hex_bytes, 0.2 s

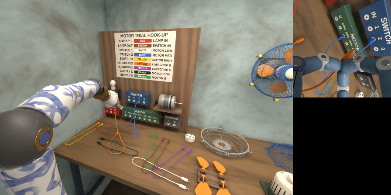R -167 296 710, 19 62 76, 90 -42 12, 2, tips 0 -10 132, 6 3 130, -8 6 133. Base. Camera 547, 1 33 94, 100 -2 0

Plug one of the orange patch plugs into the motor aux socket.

94B8C863476C8AE7F0FFF800800800800800800800800800800800800
